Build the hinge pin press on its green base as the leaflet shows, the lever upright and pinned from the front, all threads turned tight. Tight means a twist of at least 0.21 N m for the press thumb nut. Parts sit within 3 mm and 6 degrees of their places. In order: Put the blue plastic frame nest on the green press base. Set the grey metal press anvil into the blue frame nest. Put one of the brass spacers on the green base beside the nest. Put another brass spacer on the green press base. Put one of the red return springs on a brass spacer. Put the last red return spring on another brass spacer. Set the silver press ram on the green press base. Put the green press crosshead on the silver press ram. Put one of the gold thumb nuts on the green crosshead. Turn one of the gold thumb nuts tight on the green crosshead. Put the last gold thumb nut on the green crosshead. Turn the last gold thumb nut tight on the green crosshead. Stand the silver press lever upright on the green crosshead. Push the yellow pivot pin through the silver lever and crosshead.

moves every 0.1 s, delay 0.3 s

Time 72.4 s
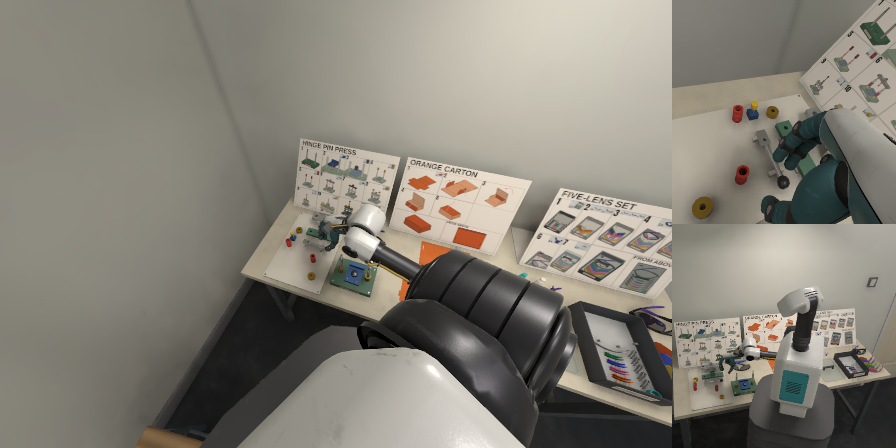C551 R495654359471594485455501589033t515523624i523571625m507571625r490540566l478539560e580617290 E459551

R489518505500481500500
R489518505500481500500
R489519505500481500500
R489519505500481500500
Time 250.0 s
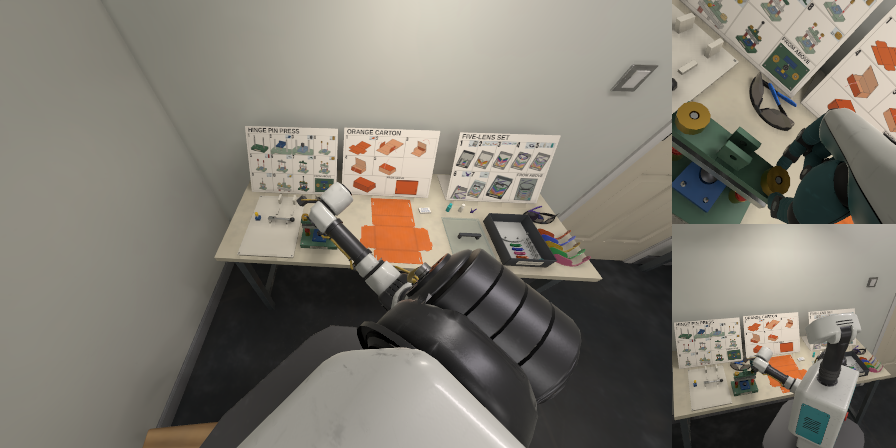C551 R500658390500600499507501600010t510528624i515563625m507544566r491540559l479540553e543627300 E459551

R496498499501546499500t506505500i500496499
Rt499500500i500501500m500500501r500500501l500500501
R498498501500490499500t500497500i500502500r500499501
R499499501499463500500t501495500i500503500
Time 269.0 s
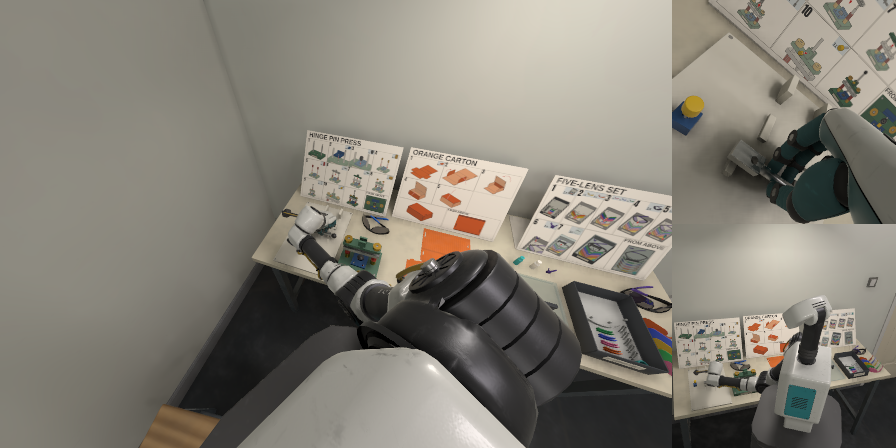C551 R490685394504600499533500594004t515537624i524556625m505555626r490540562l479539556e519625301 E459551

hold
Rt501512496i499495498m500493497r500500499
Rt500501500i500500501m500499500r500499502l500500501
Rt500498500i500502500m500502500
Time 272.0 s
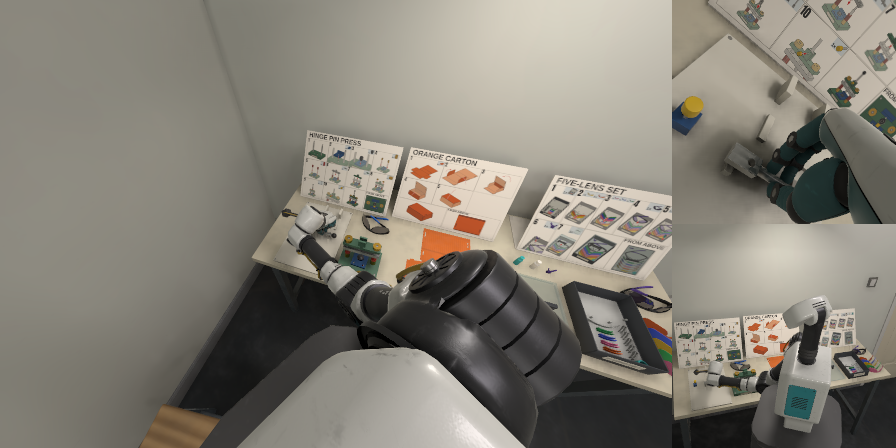C551 R490684394503600499534500594003t515536624i525555626m506555625r490540558l479540553e519625301 E459551

Rt500498500i500502500m500502500
Rt500497500i500504500m500504500
R500499499t500496500i500508500m500506500r500500502l500500502
Rt500496500r500500503l501498503
Rt500499500i499503499r500499503l501498503
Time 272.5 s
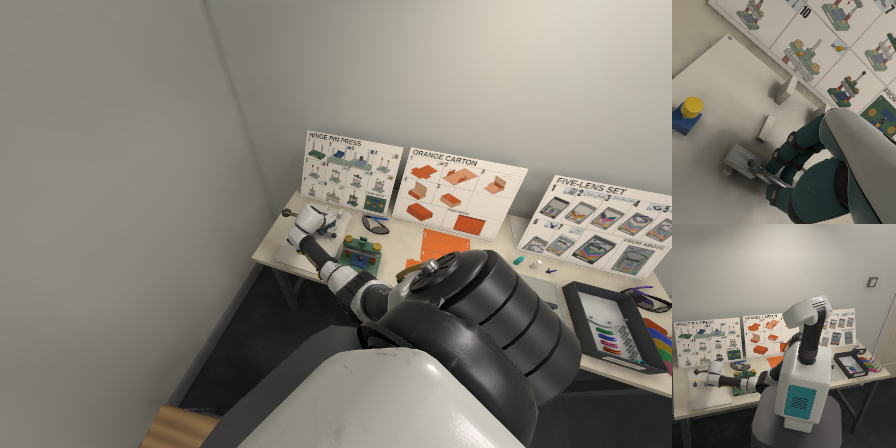C551 R490684394503600499534500594007t515534624i525556626m507556625r490540558l478540553e519625301 E459551

Rr500500502l501499503
R500499499501500500500r500500502
R500500500r500500502
R500501499t500505500i500497500m500495500r500501504l500501502
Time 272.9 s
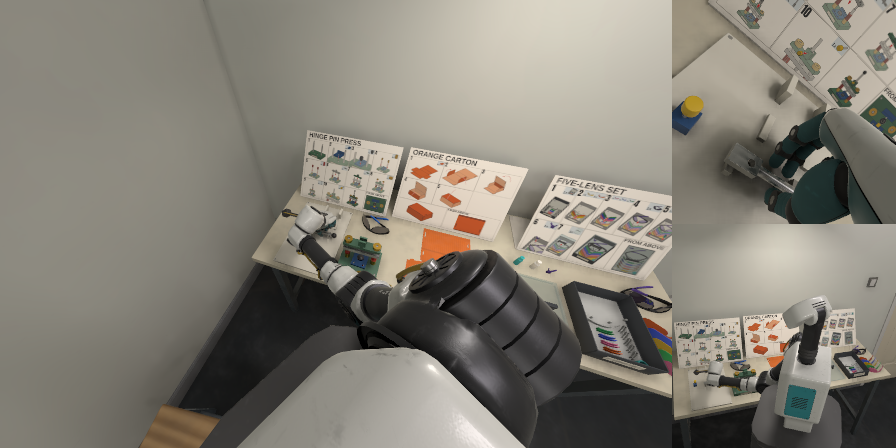C551 R490684394504600499534500594017t515530624i524563626m507562625r490540561l479538556e519625301 E459551

hold
R500499499t500505500i500497500m500495500
Rt500504500i500496500m500495500
Rt500499500m500499500
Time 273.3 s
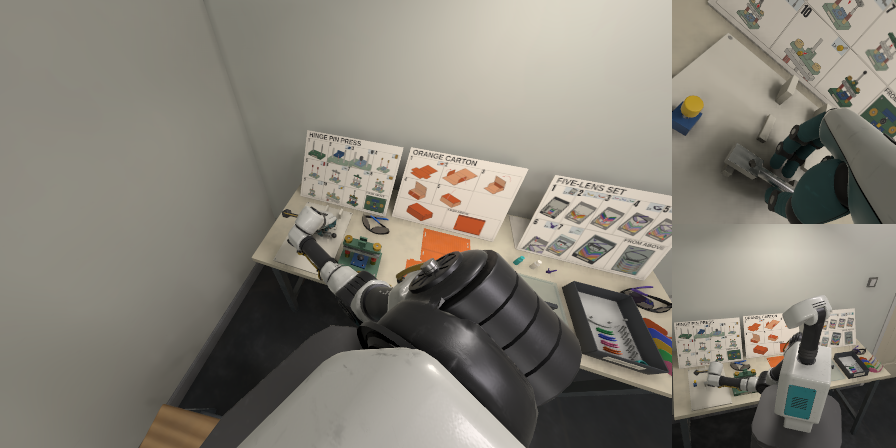C551 R490685394503600499534500594014t515532624i524562625m507561625r491540564l479538558e519625301 E459551

Ri500496500
Rt500503499i500501500m500498499
Rt501513497i499498499m499494498r500500498l500500499
Rt502521493i498494497m499490495r500500497l500500497
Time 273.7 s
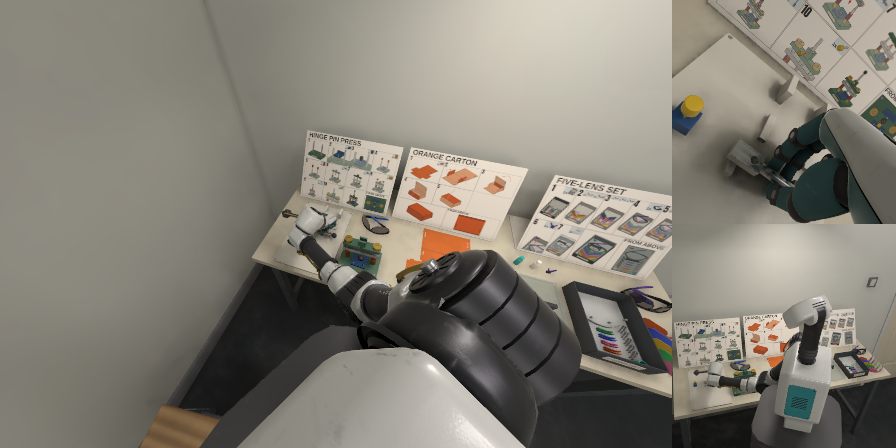C551 R490685394503600499534499594007t515535625i524558625m507557626r490541566l479539559e519625301 E459551

Rt502523491i498489496m499488494
Rm499487494r499500497l501501497
Rr499500497
Rr500500497l501501498
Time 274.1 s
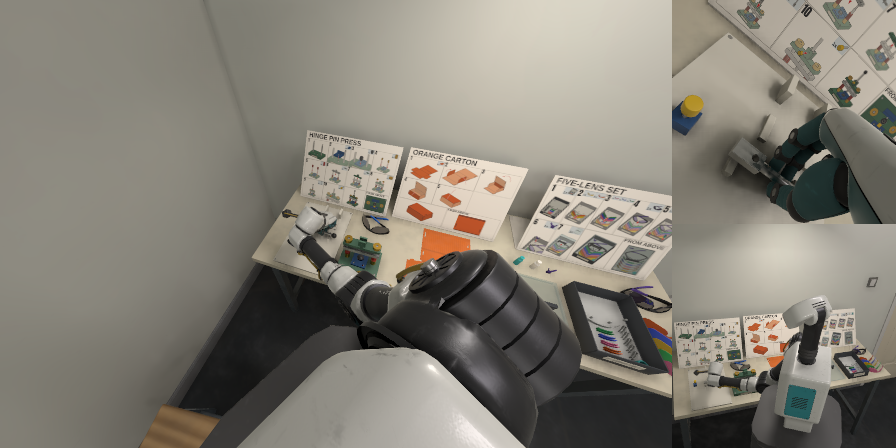C551 R490685394503600499534500594004t515537624i523558625m506556626r491541564l479539558e519625301 E459551

Rr500500497l500500498
hold
R500497499r500501497l500500498
R500489499
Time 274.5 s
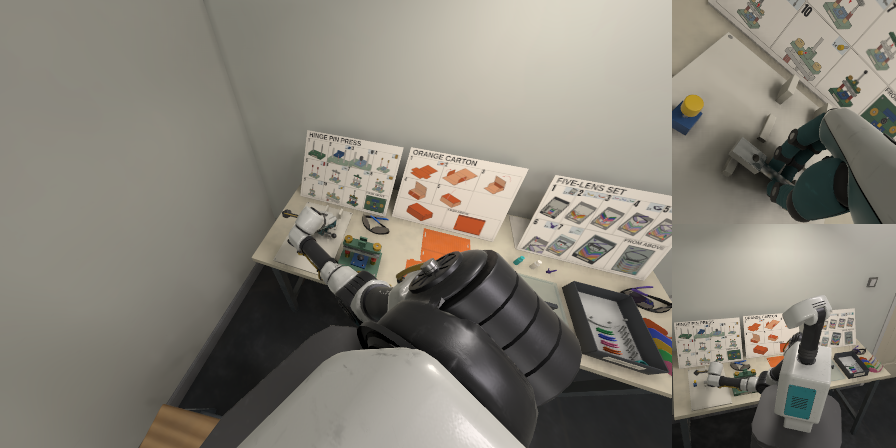C551 R490685394504600499534500594004t515538624i524557625m506555626r490541561l479540555e519625301 E459551

R500481498501499499500
R502475496502495495500r500501498l500501499
R504474493504491491500
R505475492505488489500
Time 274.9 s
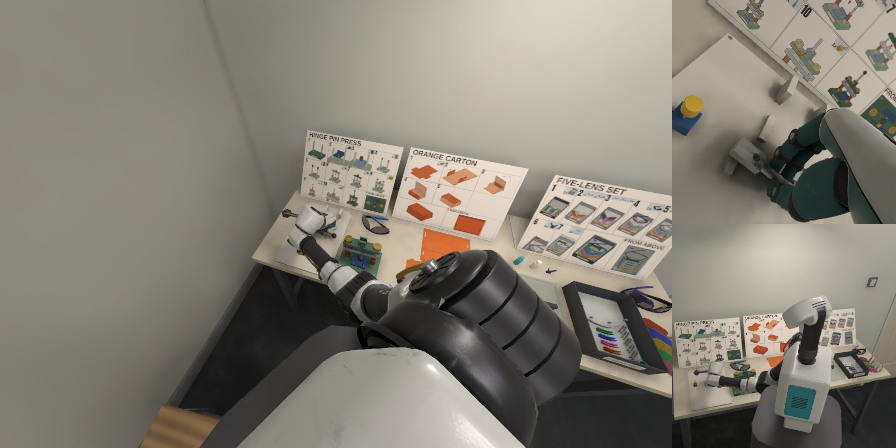C551 R490684394503600499533500594004t515538624i524557625m506555626r490541558l479540552e519625300 E459551

R506477491505487488500
R506477492505486487500
R506478492505486487500
R506478492505487488500
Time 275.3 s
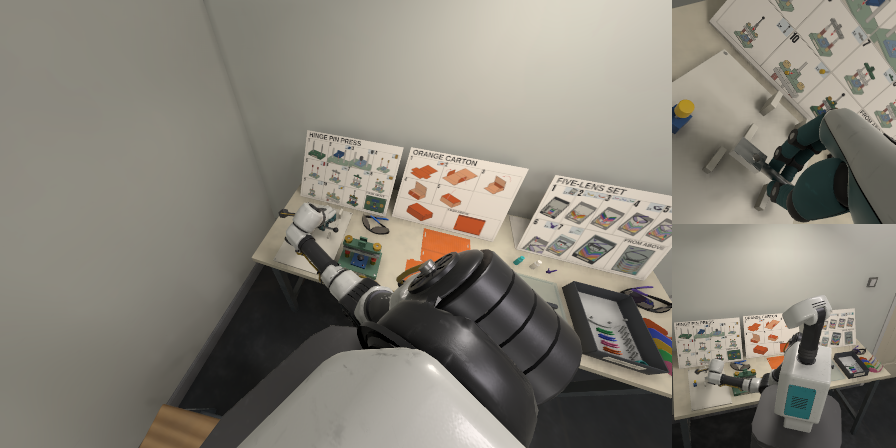C551 R492674392514599505522492597004t515538624i524557625m506555626r490542556l478541551e521627296 E459551

R506478491506487488500
R506478491506486488500
R507480490505486487500
R508481490505487487500t500521491m499488493r499501500l500501500
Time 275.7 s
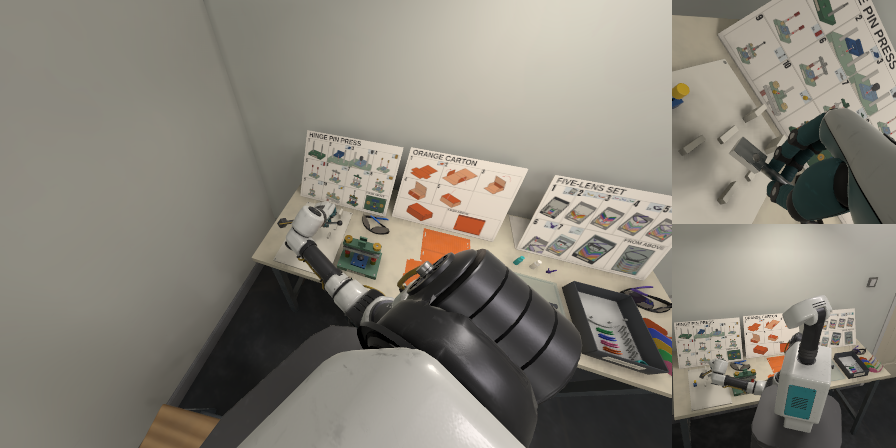C551 R495665390529594517500483598004t515538624i524557625m506555626r490542556l478541551e525630291 E459551

R509482489506487487500
R510483489506487488500
R510484489505486488500
R511484488505486488500
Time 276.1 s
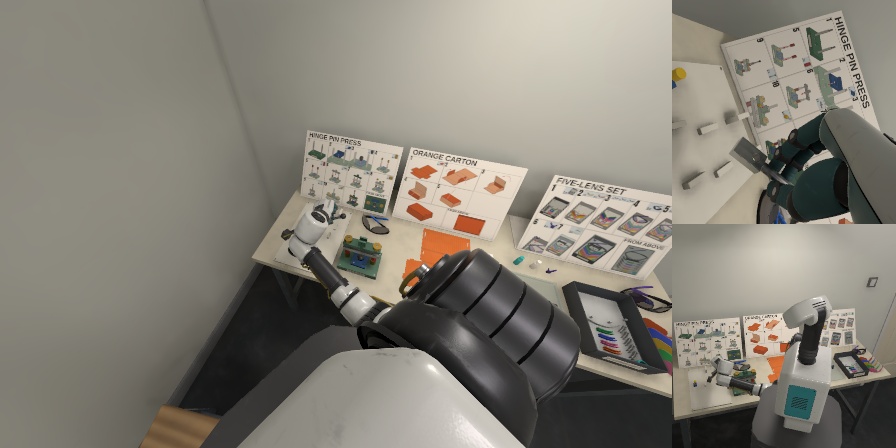C551 R498657387541586531477477594004t515537624i524557625m506555626r490542556l478541551e529632284 E459551

R512486487505487488500
R514488486506487487500
R515489486506487487500
R515490485505487487500
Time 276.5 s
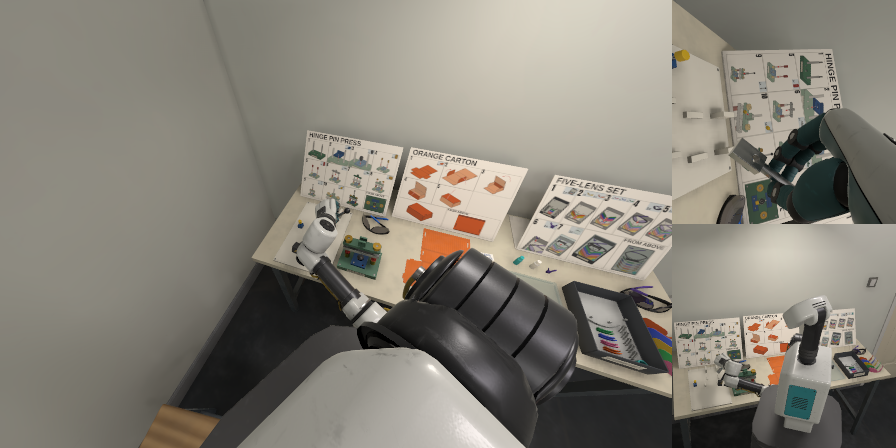C551 R503650383547575546455475586004t515537624i523556625m506555625r490543556l478542551e537633277 E459551

R515491485505487488500
R516492485506486488500
R517492485506486487500
R517491485505487487500
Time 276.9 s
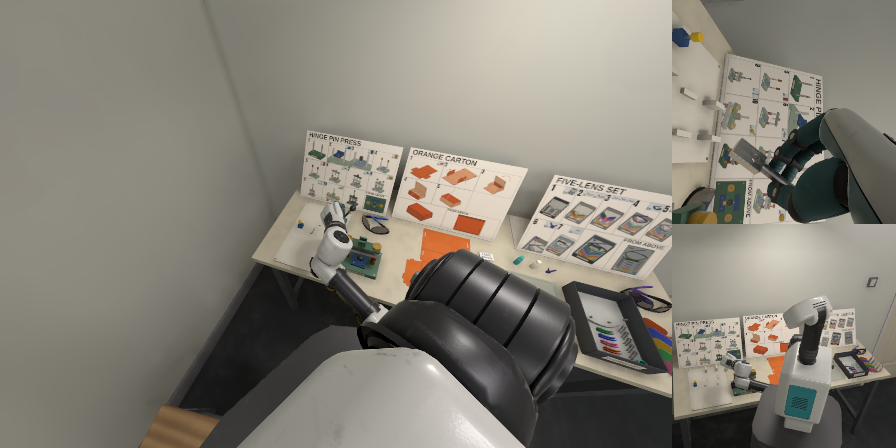C551 R509645378550561561435479573003t515537624i523556625m506555625r490543556l478542551e549632270 E459551

R517491485505487488500
R516491485505487488500
R516491486505487487500
R515490487505487487500
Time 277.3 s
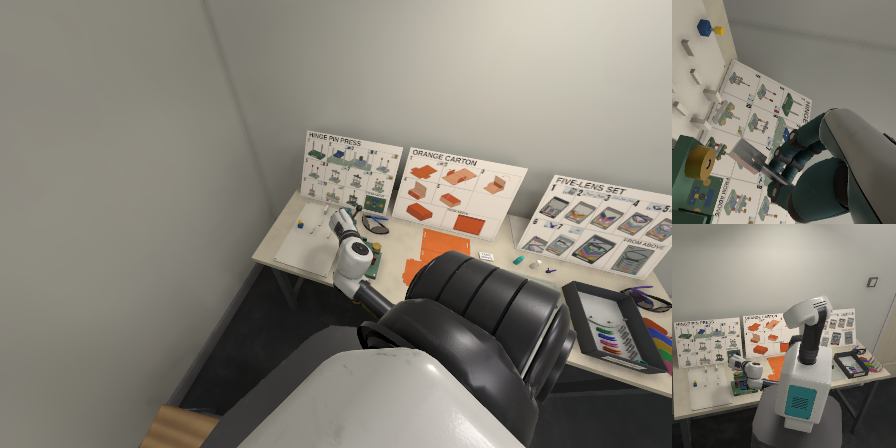C551 R517642372546547575419487557003t515537624i523556625m506555625r490543556l478542551e567627265 E459551

R513490488505487488500
R510494491504490490500
R506501494503493493500
R502505497502496497500
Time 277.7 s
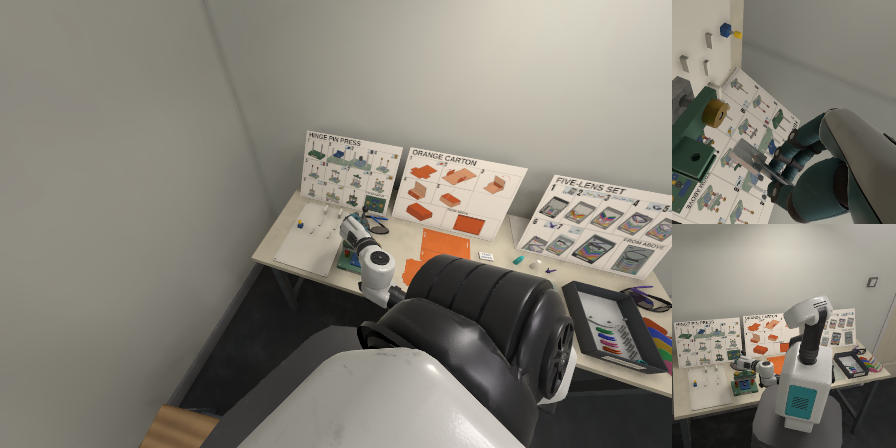C551 R523637367537533587408499540003t515537624i523556625m506555625r490543556l478542551e589613268 E459551

R499506498
R498504499500500499500
hold
hold
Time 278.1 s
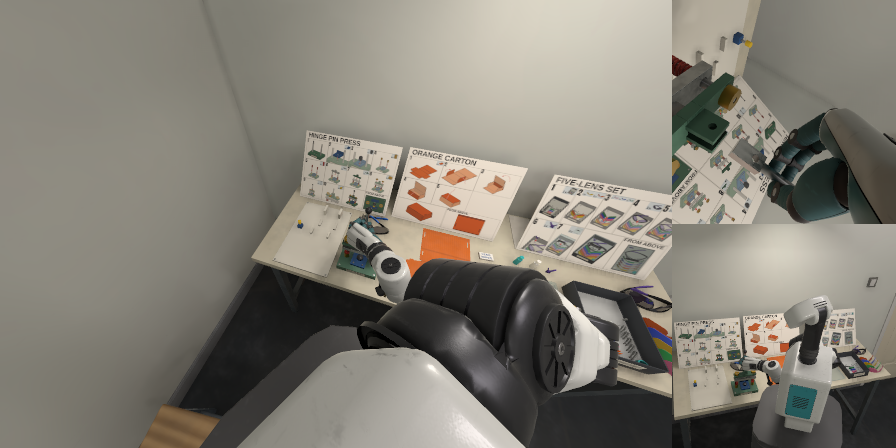C551 R527637364530526592405507529003t515537624i523556625m506555625r490543556l478542551e600601275 E459551

hold
hold
R498499501
R497499502
hold
